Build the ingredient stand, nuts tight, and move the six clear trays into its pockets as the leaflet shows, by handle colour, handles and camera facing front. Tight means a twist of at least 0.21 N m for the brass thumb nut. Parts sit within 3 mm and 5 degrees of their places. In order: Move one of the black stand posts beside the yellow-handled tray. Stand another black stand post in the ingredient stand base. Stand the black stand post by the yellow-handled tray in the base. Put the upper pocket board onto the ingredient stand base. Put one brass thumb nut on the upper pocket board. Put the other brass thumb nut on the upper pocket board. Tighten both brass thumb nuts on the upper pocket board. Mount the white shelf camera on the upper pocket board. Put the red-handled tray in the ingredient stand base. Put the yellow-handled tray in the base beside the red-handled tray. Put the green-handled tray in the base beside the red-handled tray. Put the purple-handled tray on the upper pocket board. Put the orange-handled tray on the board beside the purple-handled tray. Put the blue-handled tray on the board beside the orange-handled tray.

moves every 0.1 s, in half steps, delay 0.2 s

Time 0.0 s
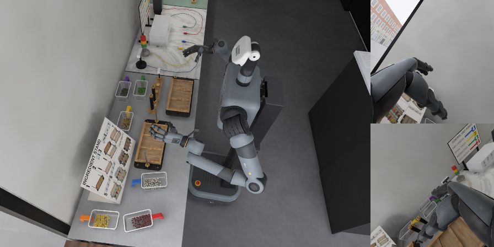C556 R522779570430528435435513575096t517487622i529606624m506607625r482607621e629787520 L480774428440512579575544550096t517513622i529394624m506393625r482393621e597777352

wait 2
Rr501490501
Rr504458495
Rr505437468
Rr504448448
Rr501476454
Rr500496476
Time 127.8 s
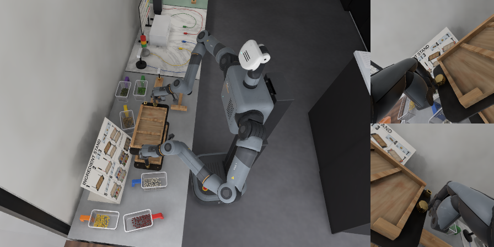C556 R467809495474596504404474512000t524544581i524550625m506544575r487540567e543742568 L457808399475597502596525489000t523457581i523456623m506456575r487460567e559766335

R518500473i500495498 L484498528
R518492464i500495498e484512491 L488490530
R518476464i500499500 L484476528
R498466478 L499466513
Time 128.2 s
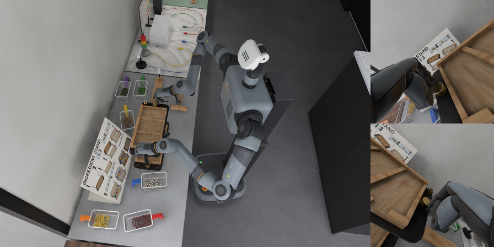C556 R472807490474596503404474511000t524544581i523544622m506544575r487540567e542744567 L451807405475597503596526488000t524456581i524451624m506456575r487460567e554768338

R469462498i500502501 L532460500i500501500e512480479
R444478514i500501500 L558478491e536482470
R436512516 L567512487i500501500e552496474
R455532511 L546536487e543506485
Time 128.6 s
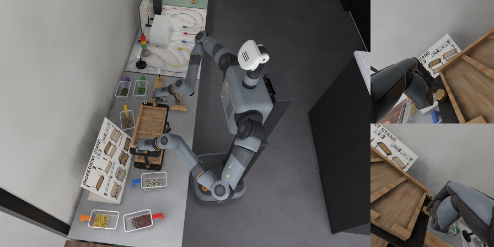C556 R466802490474597504404474511000t524544581i523547624m506544575r487540567e539742566 L457801405474597503596526489000t524456581i524452624m506456575r487460567e556765336

R495536509i500501500 L504538489
R518528513 L479526488
R522512517 L478512485i500501500
R524504518 L478502483
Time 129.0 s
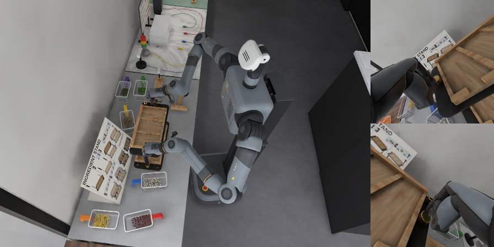C556 R462808492474596504404474511000t524543581i524549624m506544575r487540567e539744566 L461808402475597503596526488000t523457581i523456623m506456575r487460567e561767334

R526502510i500499500 L472502484
R526500499 L469502494i501493503
R527502490i500498499 L470500508i501492503
R524500482i500495498 L475500520i501491503
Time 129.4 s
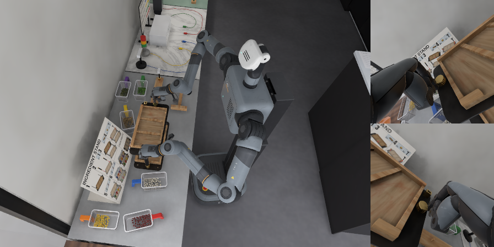C556 R467808495474596504404474512000t524544581i524550625m506544575r487540567e543742568 L457808400475597502596525489000t523457581i523458622m506456575r487460567e559766335

R518500473i500495498 L482500527
R517492466i500498499 L486490533i500495502
R519476463i500499500 L485478531i500498501
R500466475i500501500 L499466513
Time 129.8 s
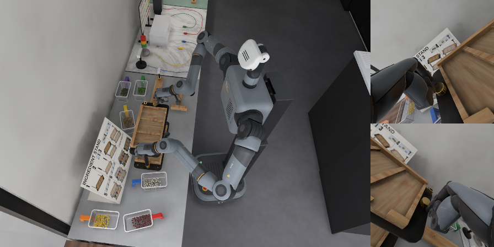C556 R471808492474597503404474512000t524543581i523546623m506544575r487540567e542745568 L452808405475597503596526488000t523456581i524451624m506456575r487460567e554768339

R468460496e481478496 L531460497i500502499
R443478511 L559478490i500504499e537482468
R436512516i500499500 L569512488e551494471
R455534514 L545534489e541506484
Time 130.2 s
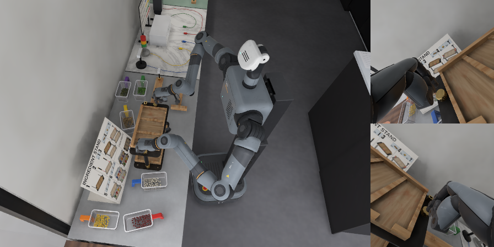C556 R466802489474597504404474511000t524544581i523546623m506544575r487540567e539742566 L458801405474597503596526489000t524456581i524452624m506456575r487460567e556765336

R494536510i500499500 L503538490i500502499e513510501
R518526513i500501500 L479526488i500501500
R522512517 L478512485i500501500
R522504517i500499500 L480502482i500499500
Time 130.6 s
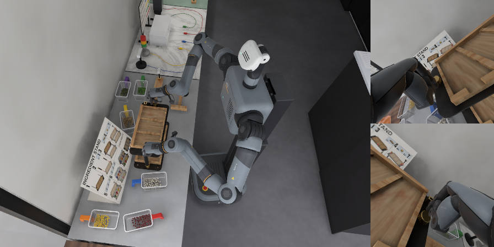C556 R462808492474597504404474511000t524544581i524548624m506544575r487540567e539744566 L461808403475597503596526489000t524456581i523456622m506456575r487460567e561767334

R526502510i500499500 L476500486i500496502
R528500500i500498499 L467498493i500495502
R526502492i500495498 L463498504i500495502
R520502481i500495498 L465498512t500498499
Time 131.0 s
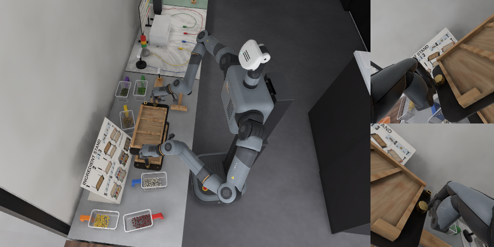C556 R468808495474596504404473512000t524544581i524549624m506544575r487540567e543742568 L457809400475597503596525488000t523458581i523463619m506456575r487460567e559766335

R510502474 L468498523i501489505
R509494468 L466490536i501486507
R508484477i500501500 L460476546t500499500i501483508
R491474495 L472460549i502480508
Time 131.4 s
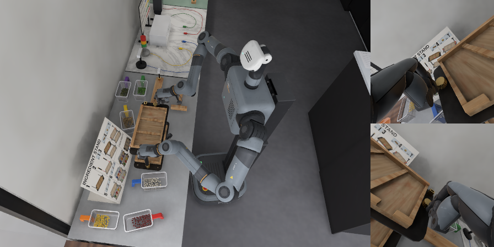C556 R472807489473596504404473511000t524543581i523546623m506544575r487540567e541745567 L456808400475597502596525489000t523459581i522467617m506456575r487460567e556767337

R459468516498502499500i500502501 L510454543i502477510
R455472523 L535468511t501498500i500495501e516484479
R483482502i500501500 L530482487i500501499
R501490482502498501500i500499500 L516494479t500498499i500505498
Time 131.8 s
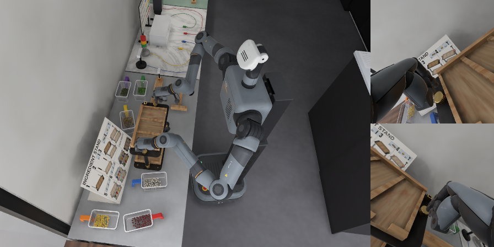C556 R466802492474597503404474513000t524544581i524548624m506544575r487540567e541742567 L455801409475597502596525488000t523457581i524447626m506456575r487460567e554765337

R500496484 L504500484t500499499i500502500
R495502497500498500500
R496504507 Li500502500
R501502507
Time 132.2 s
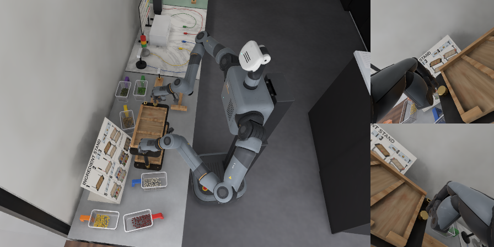C556 R466800488474596504404474511000t524544581i523547624m506544575r487540567e539743566 L457800404474597503596526489000t523456580i524450625m506456575r487460567e556764335

R503498502 L502498501
R503498499500502500500 L501500498
L500500500
hold
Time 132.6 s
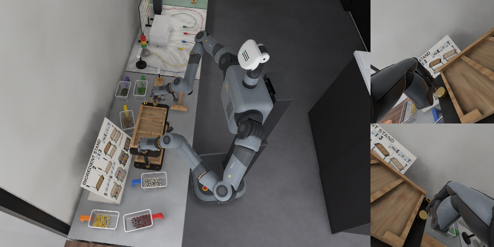C556 R466800489474596503404474511000t524544581i523547624m506544575r487540567e540743567 L457800405474597503596526489000t523456580i524452624m506456575r487460567e555764336

hold
hold
hold
hold
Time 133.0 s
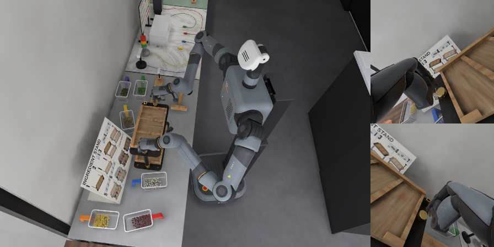C556 R466800490474597503404474512000t524544581i523547624m506544575r487540567e540743567 L457800406475597503596526489000t523456580i524452624m506456575r487460567e555765336

hold
hold
R499500502
R495502501 L500500500
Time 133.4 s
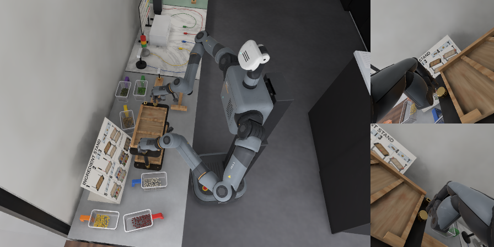C556 R466800489474597503404474512000t524544581i523547624m506544575r487540567e540743567 L457800406475597503596526489000t523456580i524452624m506456575r487460567e555765336

R471518507e490504494
R451536509e484514488
R473538510
R510532510
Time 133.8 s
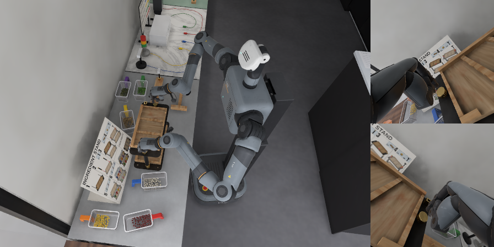C556 R460804491474597504404474512000t524544581i523547624m506544575r487540567e537744565 L457800405474597503596526489000t523456580i524452624m506456575r487460567e555765336

R526518515
R524502518
R524498514
R526500508
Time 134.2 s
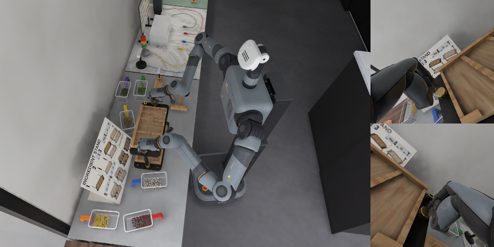C556 R463809494474597504404474512000t524544581i524549625m506544575r487540567e541744567 L457800406475597503596526489000t523456580i524452624m506456575r487460567e555764336

R527502497
R526500487
R522498478
R519496467i500496499
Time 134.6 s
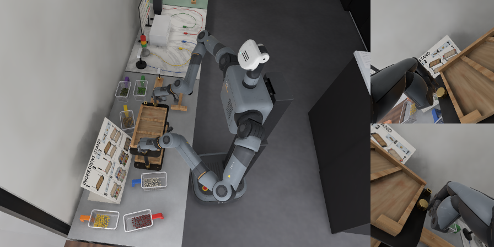C556 R468809495474596504404474512000t524544581i524550625m506544575r487540567e543743568 L457800406475597503596526488000t523456580i524452624m506456575r487460567e555764336

R518482460i500496499
R514468455i500496498 L499502493
R481456477i500497499e481488494 L500502491
R458460501i500499500e482472499
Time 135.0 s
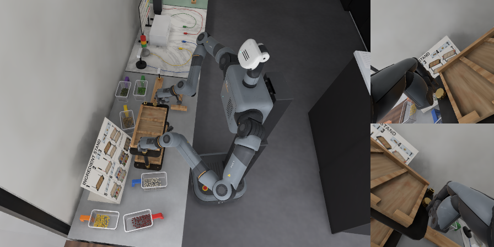C556 R472806489474597503404474512000t524544581i523546623m506544575r487540567e542746567 L457800406475597503596526488000t523456580i524452624m506456575r487460567e555764336

R467476513 L500498504
Ri500501500
R500500504 L500498504
L502500501
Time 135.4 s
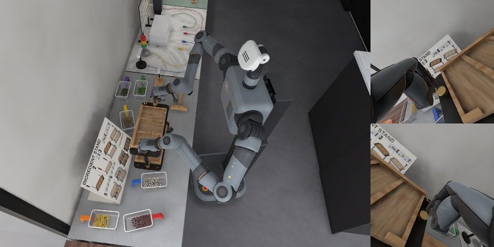C556 R466800490474597503404474512000t524544581i523547624m506544575r487540567e539742567 L457800405475597503596526489000t523456580i524452624m506456575r487460567e556765335

Ri500501500
Lt500500508i501492503
R500500500 L500500500t498508528i503473505
R500500500 Lt495532542i504456503
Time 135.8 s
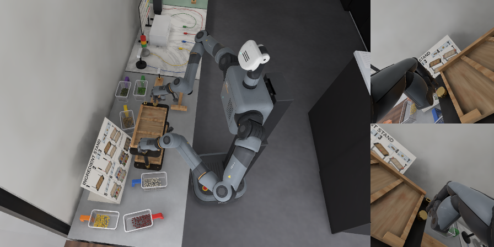C556 R466800489474597503404474512000t524543581i523547624m506544575r487540567e539742567 L457800405475597503596526489000t523456582i524451624m506456575r487460567e555765336

Lt494550534i504456499
Lt495548514i503467495
Lt498529500
Lt500513497
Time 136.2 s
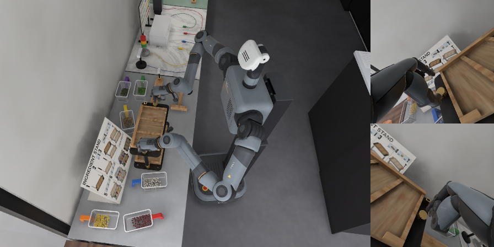C556 R466800489474597503404474512000t524543581i523547624m506544575r487540567e539742567 L457800406475597503596526489060t517505624i528400625m506456575r487460567e555765336

Lt500505499
hold
Rt500501506i501508503
Rt498495524i502526505
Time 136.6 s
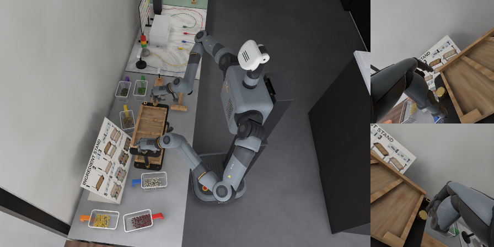C556 R466800490474597503404474512000t524543581i523547624m506544575r487540567e539742567 L457800406475597503596526488070t517513622i529396624m506456575r487460567e555765336

Rt495473540i504543503
Rt494450535i504544500
Rt495449518i503537495
hold
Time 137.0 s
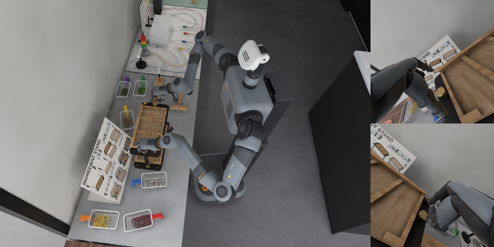C556 R466800489474597503404474512041t518510624i527589628m506544575r487540567e539742567 L457800406475597503596526489070t517513622i529396624m506456575r487460567e555765336

hold
Rt500496499
Rt500506501i500498500 L500500500500498500500t500498501i500502501
R500502500499498497500t500511502i499492501 L500502500499492497500t500493502i499508501
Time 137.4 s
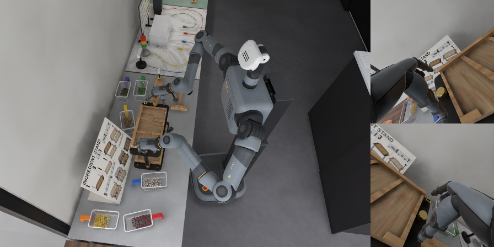C556 R466800489474597503404474512070t517488622i529604624m506544575r487540567e539742567 L457800406475597503596526489070t517513622i529396624m506456575r487460567e555765336

R500502500499494493500t500513501i499489500 L498502499499484493500t500489502i499512501
R497502501499494493500t500510501i499492499 L498502499500480491500t500490501i499512500
R497504501498494492500t500506500 L499504502500480491500t500488500i499510499
R499504502499494490500i499494499 L499504502499480493500t500490500i499510500
